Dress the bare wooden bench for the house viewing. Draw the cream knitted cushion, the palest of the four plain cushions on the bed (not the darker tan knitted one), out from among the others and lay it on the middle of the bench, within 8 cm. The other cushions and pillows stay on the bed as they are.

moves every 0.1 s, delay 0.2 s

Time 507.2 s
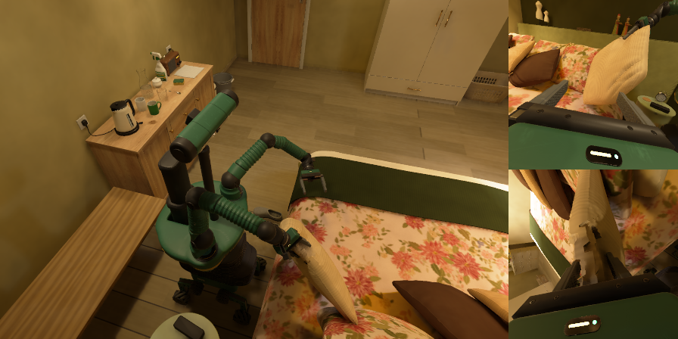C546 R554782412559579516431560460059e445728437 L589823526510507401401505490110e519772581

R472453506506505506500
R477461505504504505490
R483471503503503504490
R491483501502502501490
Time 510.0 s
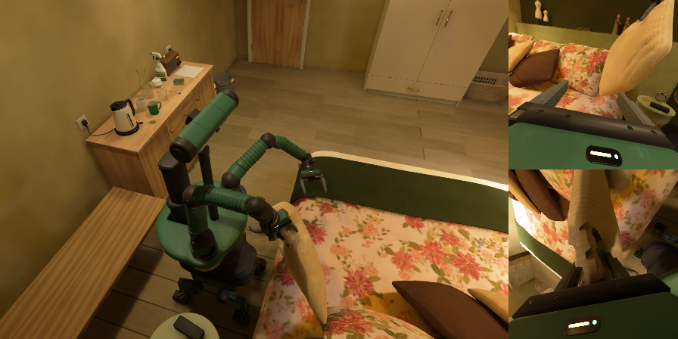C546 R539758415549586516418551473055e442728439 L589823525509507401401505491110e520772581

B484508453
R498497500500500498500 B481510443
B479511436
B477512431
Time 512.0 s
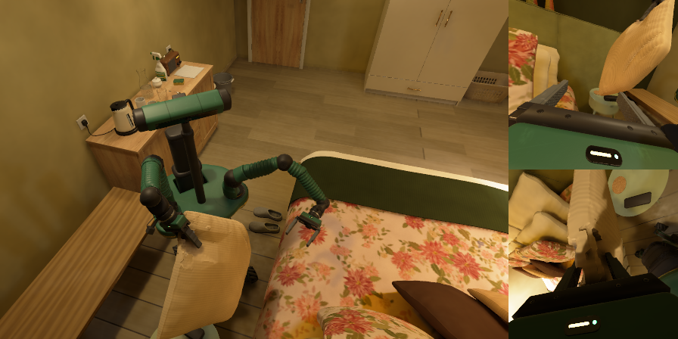C546 R444758401548585479422552535055e388728485 L555823448440507420420505560110e541773536

B503500466
B503500459
B504500452
R498497501 B504500446
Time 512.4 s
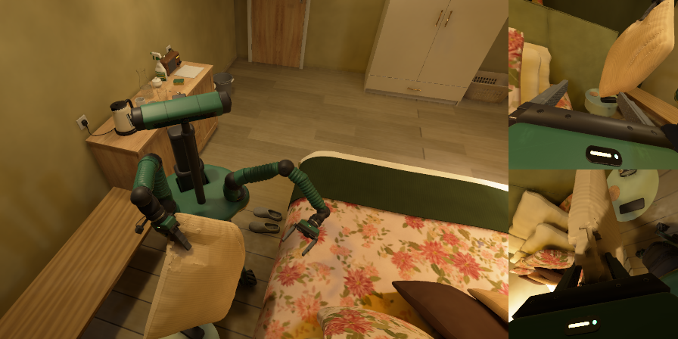C546 R433758398546585474426553542055e386728487 L548823435433507426426505568110e542772525

B505501441
B505501436
B505500431
B506500427
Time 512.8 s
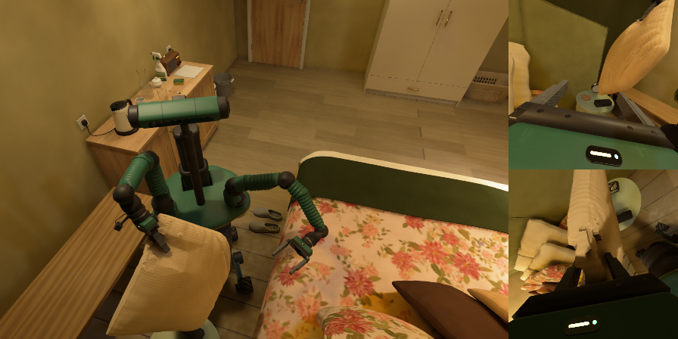C546 R412758396541585466435553554055e381728492 L531823412421507439439505579110e542773504

B506500424
B506500422
B506500420
B507500419
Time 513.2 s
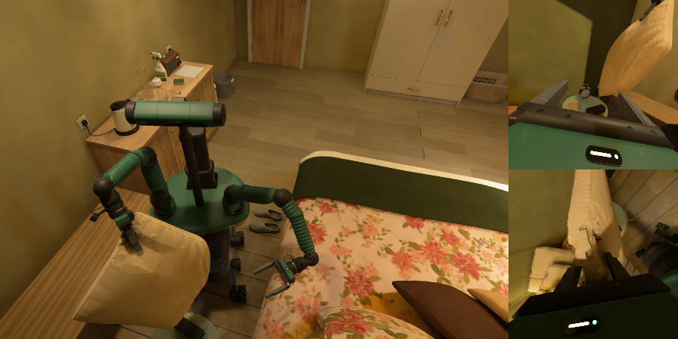C546 R388758399533585459446553566055e376728499 L508823391410507456456505590110e536773475

B507500418
B506501418
B506501420
R500497503499500499500 B506500422
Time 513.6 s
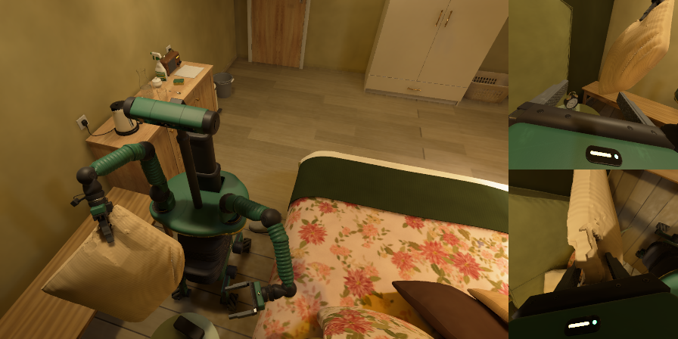C546 R355758410520585451467553578055e373728509 L469823368402507483483505598110e521773445

R500497502 B506500423
B506500426
B506500430
B505500435
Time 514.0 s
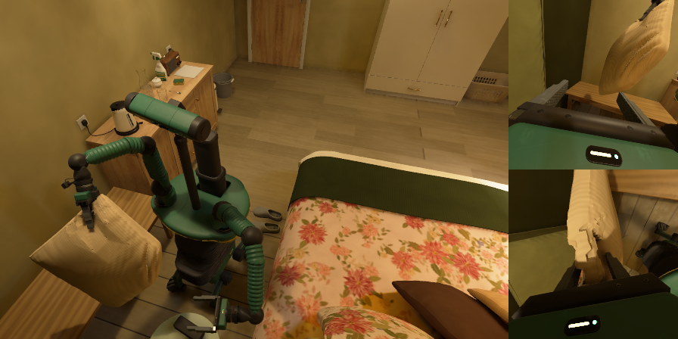C546 R331758427509585448487553584055e372728518 L432823359400507507507505600110e501773421

B504500440
B504500445
B504501450
B504501456
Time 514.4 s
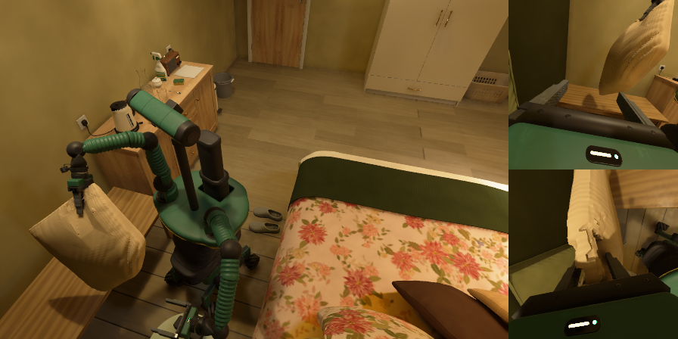C546 R315758444498585447504553585055e373728526 L400823358404507526527505596110e479773405

B503500463
B502500471
B502500478
B501500485
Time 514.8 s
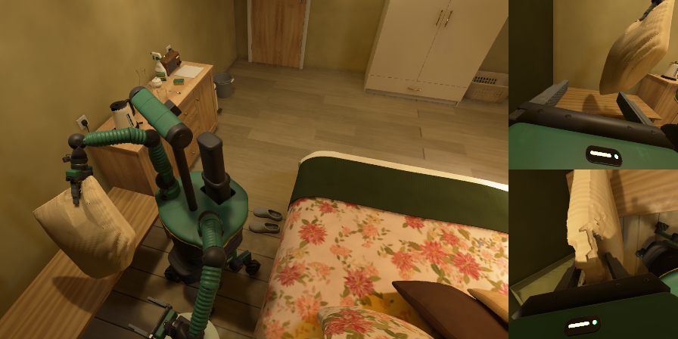C546 R307758457491585448515553584055e375728531 L380823361408507538539505592110e463773396

B500500492
hold
hold
hold
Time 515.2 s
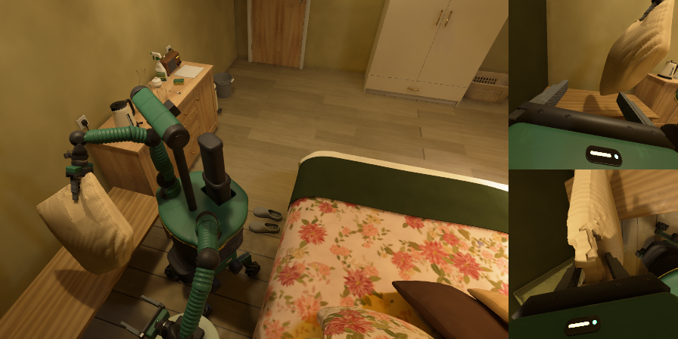C546 R304758462489585448518553583055e375728533 L374823363410507542542505590110e457773394

hold
hold
hold
hold
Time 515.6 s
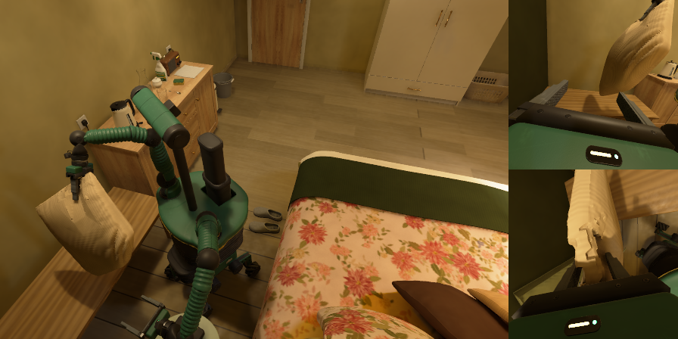C546 R305758461489585448518553583055e375728533 L374823362409507542542505590110e457773394

hold
hold
hold
hold
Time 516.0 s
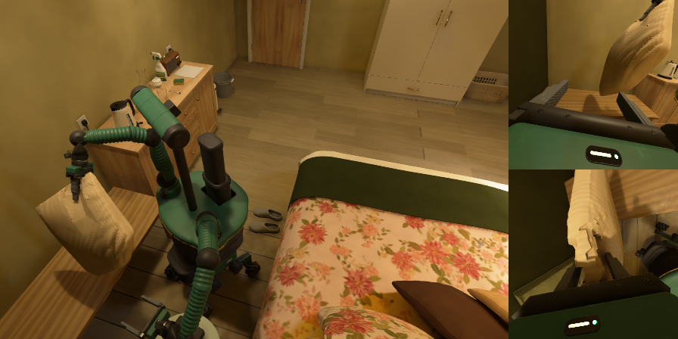C546 R305758461489585448518553583055e375728533 L374823362409507542542505590110e457772394

hold
R493510505496503502500
R484524508494506503500
R477535511492509504500
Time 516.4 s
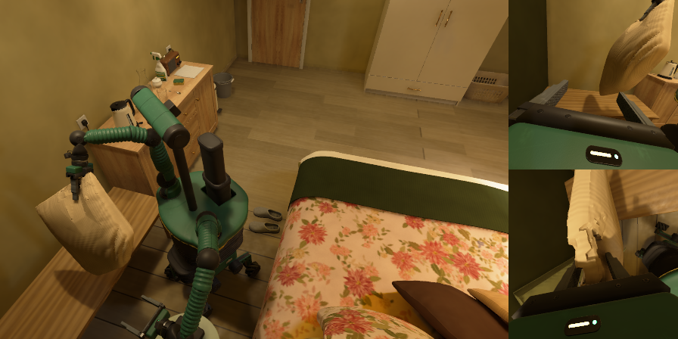C546 R305758461489585448518553583055e375728533 L374823362409507542542505590110e457772394

R473540512492511505500
R471543513491511506500
R470544513491511507500
R471544513491512507500
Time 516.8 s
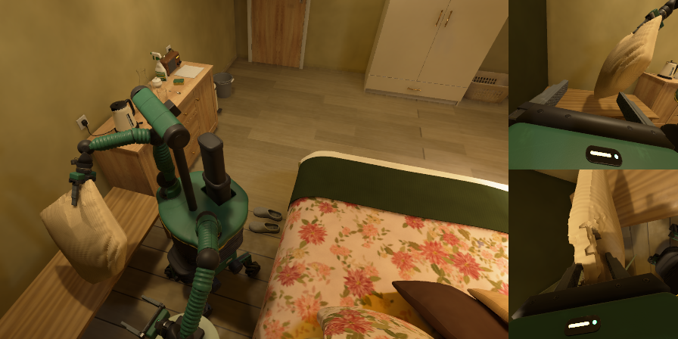C546 R294775465478579442525562574055e381728535 L374823362409507542542505590110e457772394

R471543513491512506500
R471543514490511506500
R471543514490511507500
R472542514491512507500
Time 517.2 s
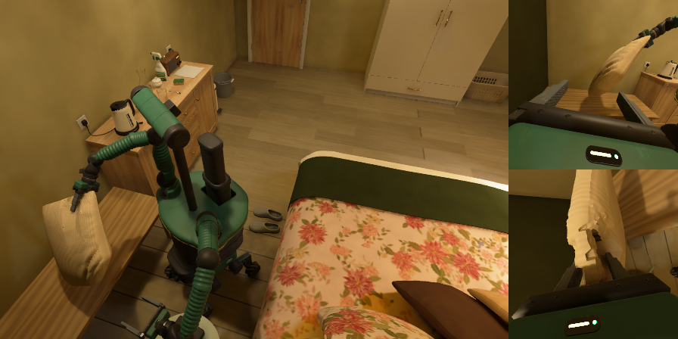C546 R281795469463569438531572562055e379728536 L374823362409507542542505590110e457772394

R473542514491511506500
R473541514491511506500
R472541514491511506500
R473541514491511507500
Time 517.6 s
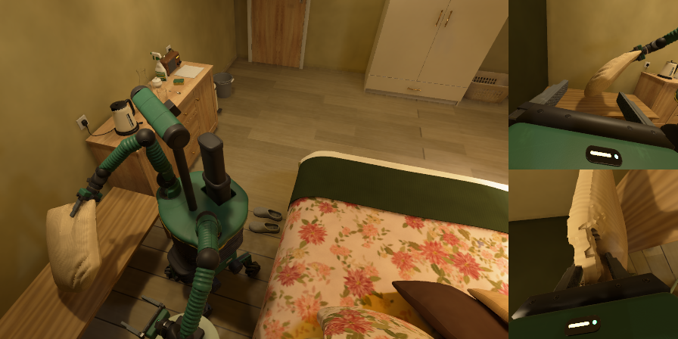C546 R270815474449559438535581548055e368728534 L374823362409507542542505591110e457772394

R473542515491511508500
R476544515492510508500
R482546514492509508500e439536485
R490548513492507508500e439543486
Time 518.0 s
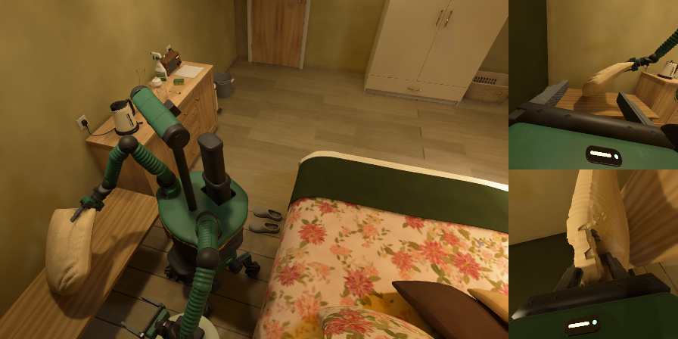C546 R258835479436549441536587534055e346734528 L374823362409507542542505591110e457772394

R497550511493505507500e442550489
R503551509494502507500e445557492
R507551509495501507500e451561495
R509551509496501506500e459564497
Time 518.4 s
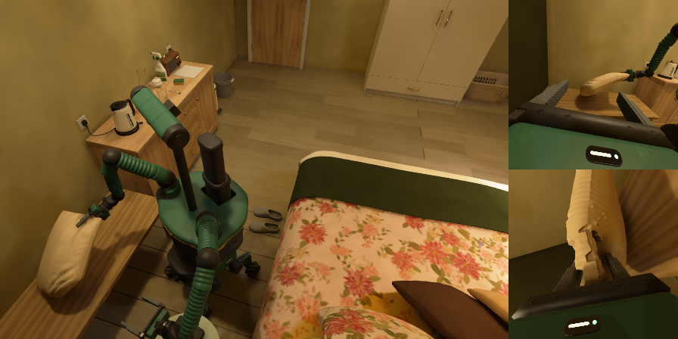C546 R255857484428539443532592524055e322751522 L374823363409507542542505591110e457772394

R510552508496500505500e466567501
R511551507496500505500
R511550508496500504500
R510545507498500503500e488557512
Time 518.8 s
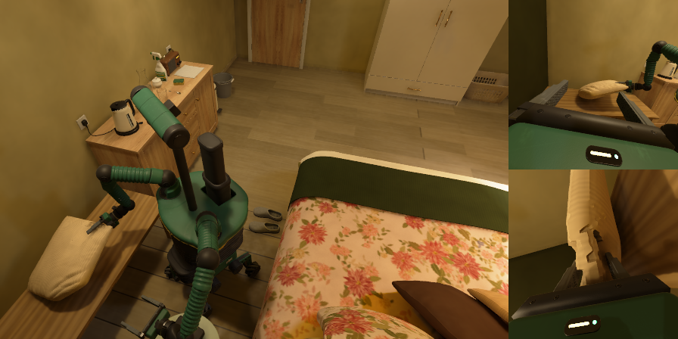C546 R258877487425532442525595519055e304778520 L374823363409507542542505591110e457772394

R509537507499501502500e492545524
R507531506499501501500e496536527
R507528506499500501500e499533521
R507528506499499501500e501531518
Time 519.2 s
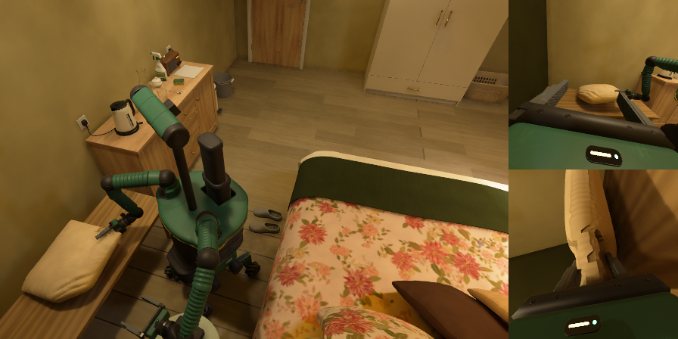C546 R262898490423524441519597515056e298803526 L374823363409507542542505590110e457772394

R507526505499500500500e504531517
R507525505499500500500e505527511
R506523505e505523505
R504515503
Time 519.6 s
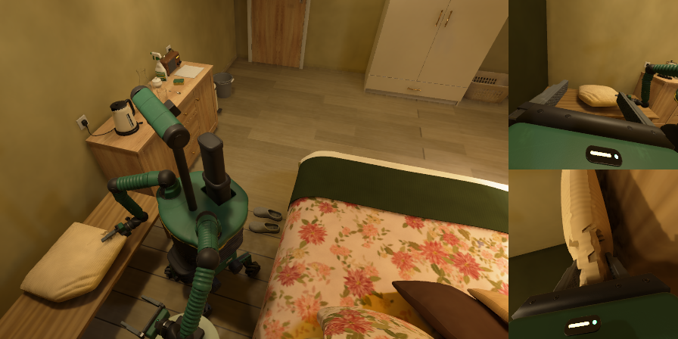C546 R265910492422520440516598512056e299819535 L374823363409507542542505590110e457772394

R502506502502501497500
hold
R500500501502500498500
R499500500501499500540
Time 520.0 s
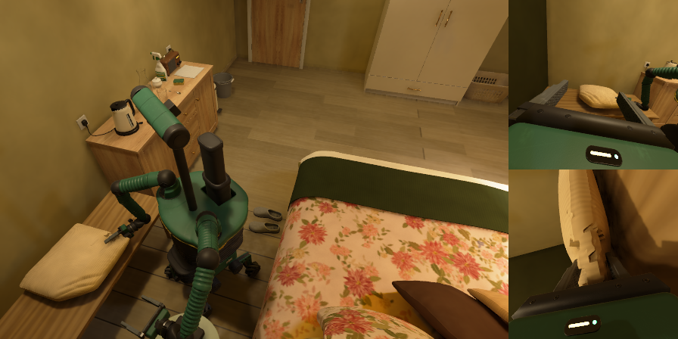C546 R266916493422520440516598512056e300826537 L374823363409507542542505590110e457773394

R499501500501500499540
R500501500502500498540
R508498506e499495510
R518493514e501498522
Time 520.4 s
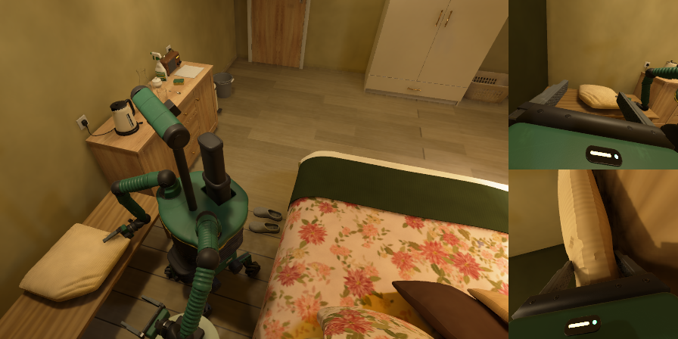C546 R266916493423520440515598512090e300827536 L374823363409507542542505590110e457773394

R527490521e502499523
R531489524e504501527
R532487525500499500500e504498529
R530483524501499499500e504491531
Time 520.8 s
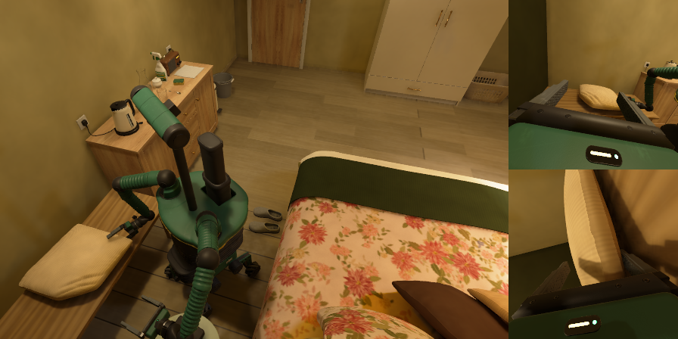C546 R275914499423522440517598514110e300825543 L374823363409507542542505590110e457772394

R520473520504498495500e499468522
R508462514507496491500e493438506
R501456510508495489500
R498455507509495489500
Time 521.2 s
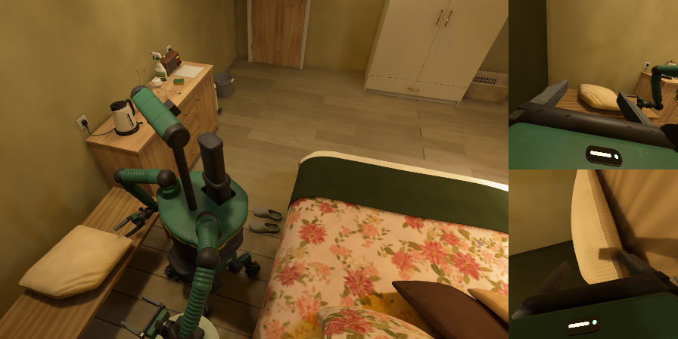C546 R285905509425529440522596519110e301819555 L374823363409507542542505590110e457773394

R497462505508496491500
R497471503505497493500
R498483502502498496500
R499493501501499499500
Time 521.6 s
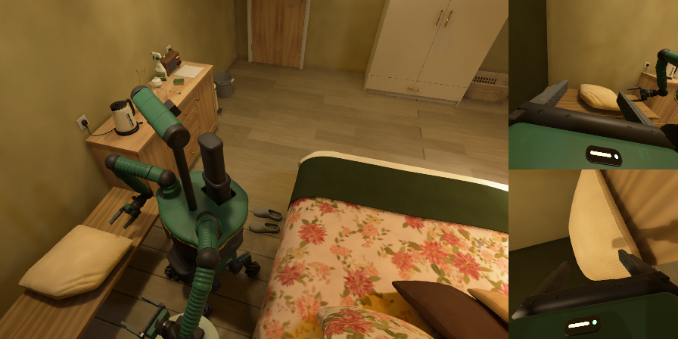C546 R284888512434547441534588532110e301786550 L374823363409507542542505590110e457773394

hold
hold
hold
R500498501
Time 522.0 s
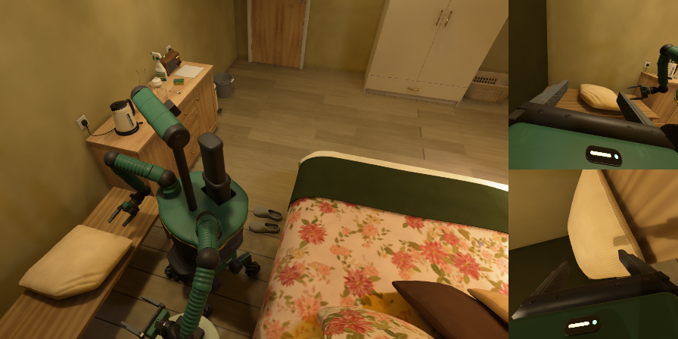C546 R284886512436549441536587534110e304778548 L374823363409507542542505590110e457773394

hold
hold
hold
hold
